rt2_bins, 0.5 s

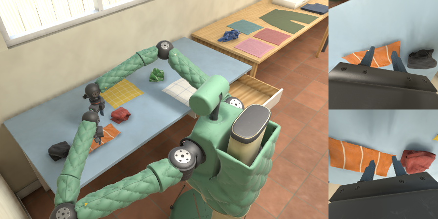R 741 198 896, -2 -2 -100, 38 -93 1, 48. L 602 362 891, 15 -1 -99, 58 81 8, 48. Base. Camera -353 895 2031, 48 -58 -66, -78 -63 -1

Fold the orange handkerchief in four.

0 131 158 125 128 139 62 119 134 101 126 120 137 190 119 128 128 128
